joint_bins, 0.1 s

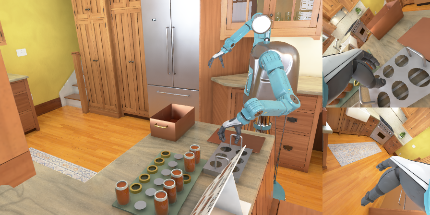R joints 11 137 -29 135 81 -18 51, 349 -399 293, 0 0 -100, 100 0 0, 96, tips 15 -12 123, 21 106 124, 4 106 125. L joints -19 51 54 78 80 -86 -59, 267 644 137, 0 0 -100, -95 32 0, 45, tips 15 -17 124, 24 -77 125, 7 -77 125. Torso joints 456. Base. Camera 338 1749 735, 22 -91 -36, -97 -22 -5

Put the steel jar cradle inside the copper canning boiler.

128 128 128 128 128 128 128 255 128 128 128 128 128 128 128 128 128 130 125 124 124 127 133 123 119 128 128 128 128 128 128 128 128 128 128 128 128 128
